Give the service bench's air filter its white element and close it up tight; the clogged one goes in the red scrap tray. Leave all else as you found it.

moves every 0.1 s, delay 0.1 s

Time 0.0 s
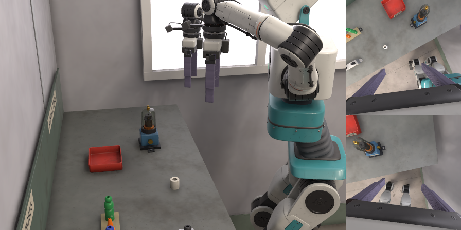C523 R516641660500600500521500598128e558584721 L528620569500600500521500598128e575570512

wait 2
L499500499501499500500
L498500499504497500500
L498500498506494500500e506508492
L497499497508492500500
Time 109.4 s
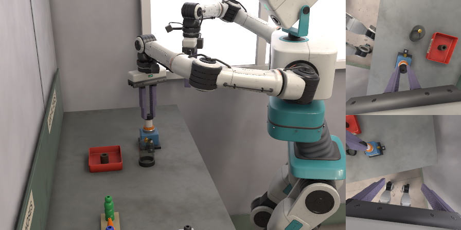C523 R516641660500600500521500598128e558584721 L476661618500600500409500458024e521602558

L500501501500552500500
L500501501500552500500
L500501500500553500500
L500501500500553500500
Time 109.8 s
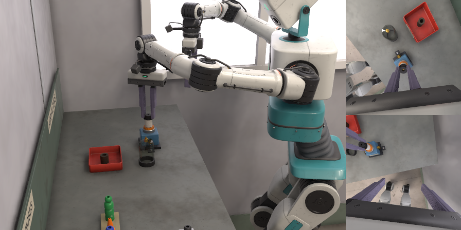C523 R516641660500600500521500598128e558584721 L476661618500600500407500535024e521602558

L500501500500552500500
L500501501500552500500
L500501500499551500500
L500501500499543500500
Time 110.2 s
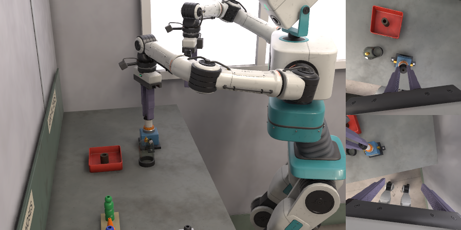C523 R516641660500600500521500598128e558584721 L476661618500600500460500592024e521603558

L500501500500533500500
L500501500500529500500
L500501500500529500500
L500501500500530500500
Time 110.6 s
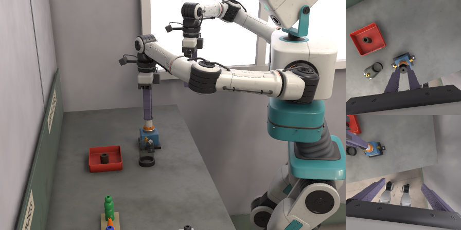C523 R516641660500600500521500598128e558584721 L476661618500600500514500599024e520604558

L500501500500530500500
L500500500500530500500
L500500500500527500500
L500500500500517500500
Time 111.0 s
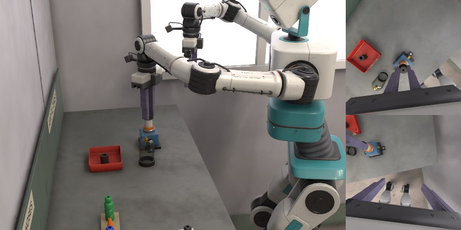C523 R516641660500600500521500598128e558584721 L476661618500600500555500583025e520605558

hold
L500500500
hold
L500500500499501500540
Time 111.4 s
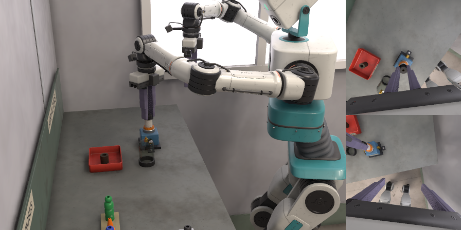C523 R516641660500600500521500598128e558584721 L476661618500600500566500575024e520605558

L500500500499501500540
L500500500500501500540
L500500500500501500540
L500500500500501500529
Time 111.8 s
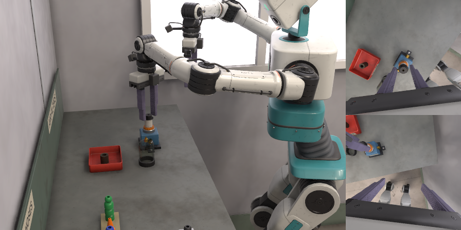C523 R516641660500600500521500598128e558584721 L476661618500600500567500574058e520605558

hold
hold
hold
L500499499500497500500
L500494499500485500500
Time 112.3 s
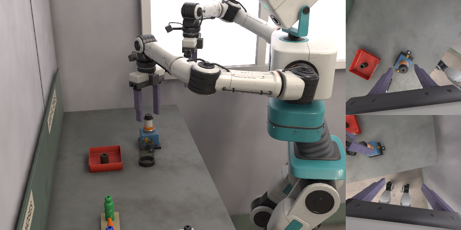C523 R516641660500600500521500598128e558584721 L476661618500600500567500574076e520605558

L500488499500472500500
L500484494500462500500e503489496
L500484486500455500500e504488490
L500486473500453500500
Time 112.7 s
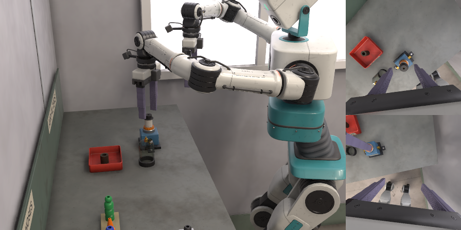C523 R516641660500600500521500598128e558584721 L476656617500600500535500594076e521602558

L500489461500452500500
L499493454500452500500
L500497453500452500500
L500502456500452499500
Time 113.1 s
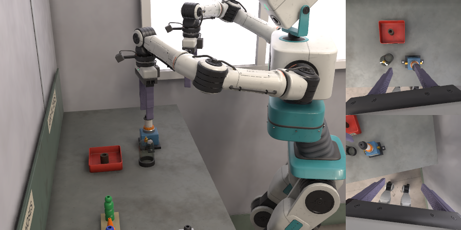C523 R516641660500600500521500598128e558584721 L475651601500600500463500593076e524599546

L500506460500453499500
L500510471500453500500
L500513483500455500500e507502487
L500513492500467500500
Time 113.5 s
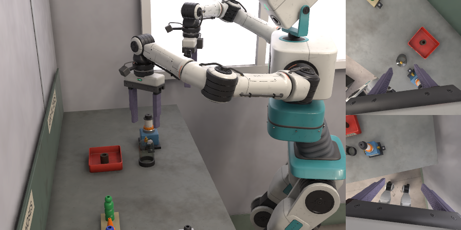C523 R516641660500600500521500598128e558584722 L475654584500600500411500545076e529601534

L499511498500482500500
L500507500499492500500
hold
hold
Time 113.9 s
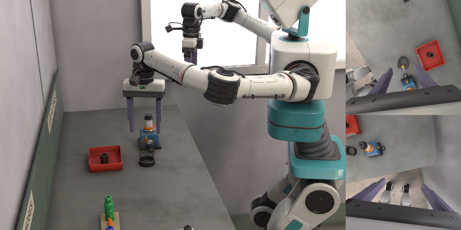C523 R516641660500600500521500598128e558584721 L475658582500600500401500512076e530602532

hold
hold
L500507500501487500500
L501517499501472500500
L501531498500462500500
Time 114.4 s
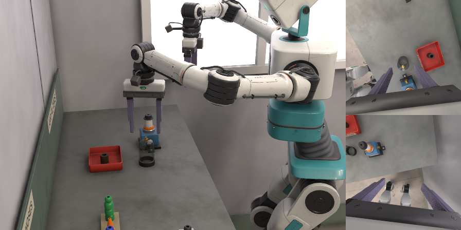C523 R516641660500600500521500598128e558584721 L475659582500600500400500504076e530603532

L500541499500456500500
L500542500500454500500
L500536500500456500500
L500525500500468500500
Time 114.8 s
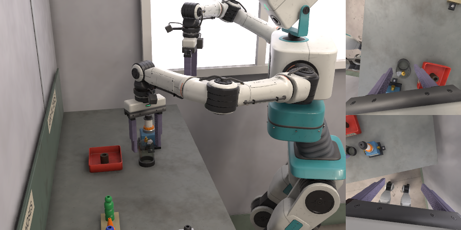C523 R516641660500600500521500598128e558584721 L475675582500600500417500444076e530609531

L500516500500482500500
hold
L500502500
hold
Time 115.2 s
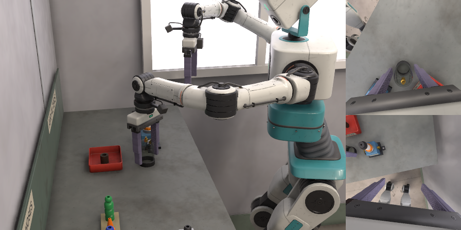C523 R516641660500600500521500598128e558584721 L475683582500600500439500421076e530612531

L500500500500500500500
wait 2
L500499500500500500460
L500500500500500500460
L500500500500500500460
L500500500500500500460
L500500500500500500490
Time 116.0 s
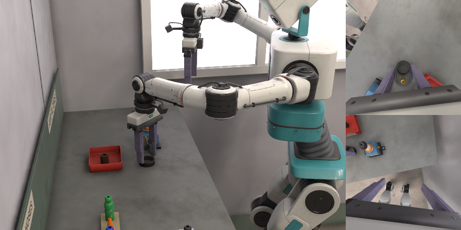C523 R516641660500600500521500598128e558584721 L475683582500600500439500421051e530612531

L500500500500500500490
L500497500500493500490e500496500
L500491500500481500500
L499482502500470501500
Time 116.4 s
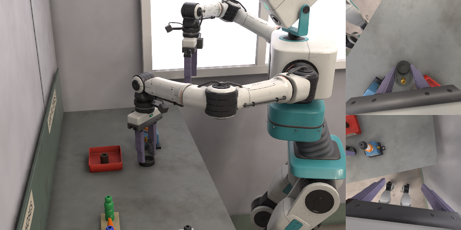C523 R516641660500600500521500598128e558584722 L475682582500600500446500416051e530611531

L500472504500463500500
L500464508500459500500
L500462513500458500500e497481510
L500463518500458500500e495480515
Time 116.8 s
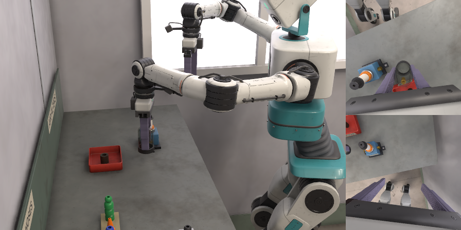C523 R516641660500600500521500598128e558584722 L475669584500600500501500400051e530607532

L500466523500458500500e494483518
L500470528500458500500e492483523
L500473531500457500500
L500478534500457500500
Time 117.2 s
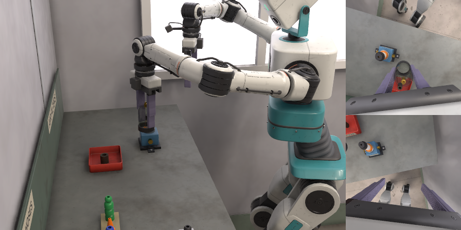C523 R516641660500600500521500598128e558584721 L475655595500600500561500421051e527599540

L500482537500458500500
L500487537500458500500
L500493534500458500500
L500500526501458500500
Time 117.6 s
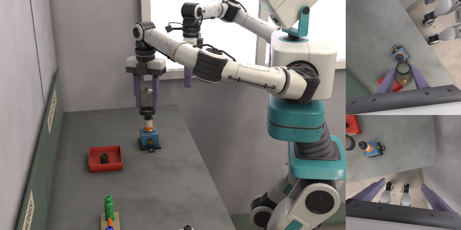C523 R516641660500600500521500598128e558584721 L476648611500600499596500473051e524593553

L500506518501457500500
L500509510500465500500
L500509504500478500500
L500506500500489500500
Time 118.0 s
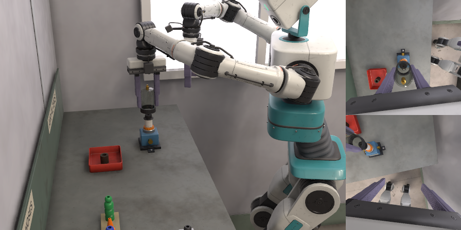C523 R516641660500600500521500598128e558584721 L476650618500600500596500529051e523593561

L500503499
hold
hold
hold
hold
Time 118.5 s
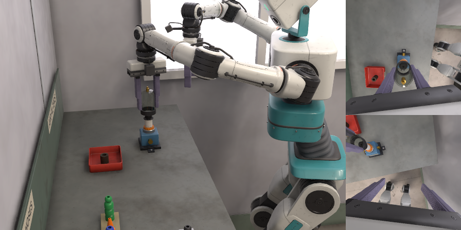C523 R516641660500600500521500598128e558584721 L476652618500600500594500534051e523593560

L499507500
L499515500500499500500
L500522500
L501525500
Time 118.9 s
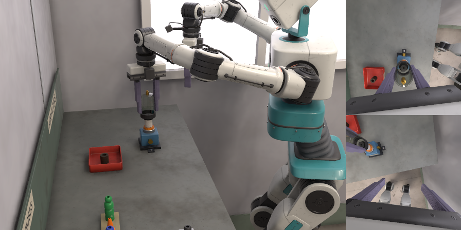C523 R516641660500600500521500598128e558584721 L475656618500600500594500535051e522595560

L501523500
L500519500
L500514500
L500508500
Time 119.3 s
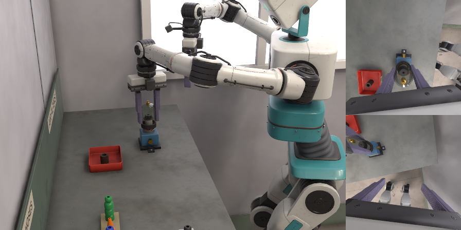C523 R516641660500600500521500598128e558584721 L476666618501600500594500535051e521599559

L500506500
L500505500
L500503500
hold
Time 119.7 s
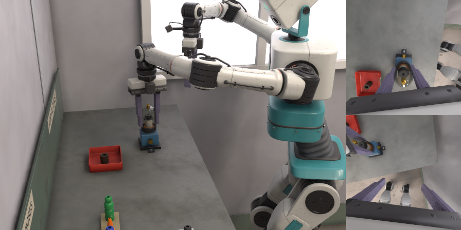C523 R516641660500600500521500598128e558584721 L476668618501600500594500535051e521601558

hold
L500501500500524501500
L500501500500547500500
L500501500500554500500e500501499
L500501500501555500500
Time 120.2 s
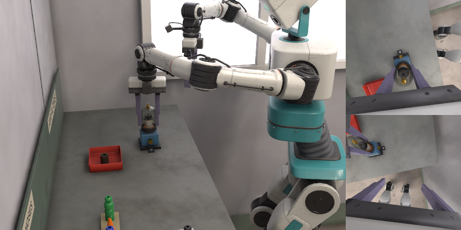C523 R516641660500600500521500598128e558584721 L476668618500600500600500491051e521601558

L500501500500555500500
L500501500500555500500
L500501500500555500500
L500501500500555500500
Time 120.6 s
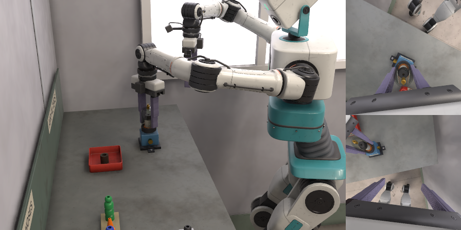C523 R516641660500600500521500598128e558584721 L476668618500600500560500420051e521602558

L500501500500555500500
L500501500500555500500
L500501500500555500500
L499501500500555500500
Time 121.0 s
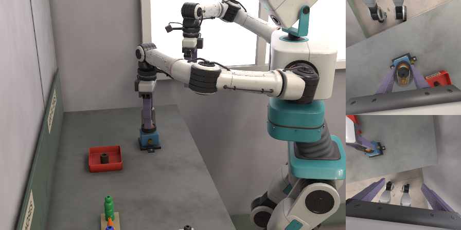C523 R516641660500600500521500598128e558584721 L476668618500600500481500402051e521604557

L499501500500555500500
L499501500500554500500
L499501500500554500500
L499501500500555500500e500498501
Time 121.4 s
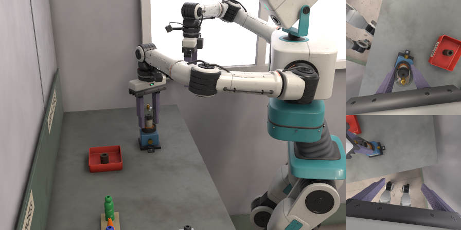C523 R516641660500600500521500598128e558584721 L476668618500600500414500448051e520605557

L499501500500555500500
L499501500500555500500
L499501500499555500500
L499501500499555500500
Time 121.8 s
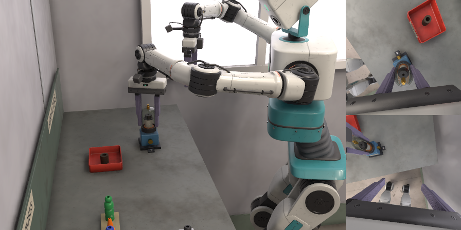C523 R516641660500600500521500598128e558584721 L476668618500600500404500529051e520605557

L499501500499555500500
L499501500500555500500
L499501500500554500500
L499501501500554500500
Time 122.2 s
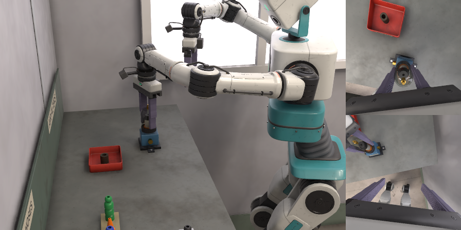C523 R516641660500600500521500598128e558584721 L476669618500600500457500590051e520607557

L499501501500555501500
L500501501500555501500
L500501501500555501500
L500501500500551501500
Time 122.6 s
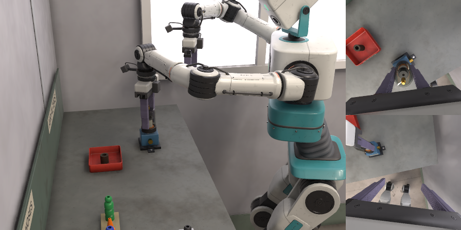C523 R516641660500600500521500598128e558584721 L476669618501600500538500592051e520608558

L499501500500532501500
hold
L499501500
L499501500500500501500
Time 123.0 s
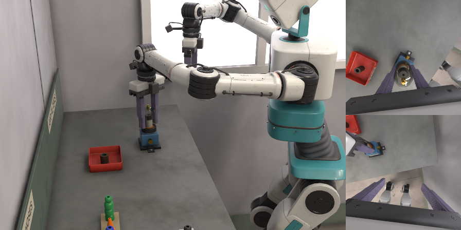C523 R516641660500600500521500598128e558584721 L476669618501600500570500571051e520608558

L499501500500500501517
hold
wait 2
L500500500500500500500
hold
